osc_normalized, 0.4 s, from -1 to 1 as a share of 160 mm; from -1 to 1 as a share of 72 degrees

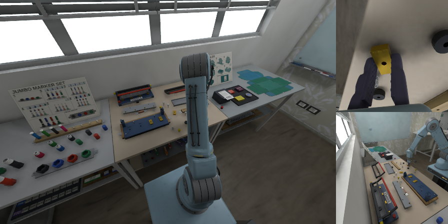R 407 -234 19, -1 -1 -100, 78 62 -1, 21. Head -23 46. Camera 14 152 669, 64 -28 -72, -40 -92 0

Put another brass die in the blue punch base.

[0.054, 0.146, 0.352, 0.005, -0.007, 0.045, 0.56, 0.000, 0.000]
